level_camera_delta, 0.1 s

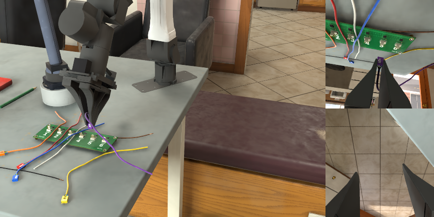R -308 316 380, 2 100 -5, 79 2 61, 75. L -154 386 657, -19 82 -54, 94 0 -33, 9. Camera 440, 0 48 88, 100 0 0

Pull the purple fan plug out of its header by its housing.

L501494501500500500496
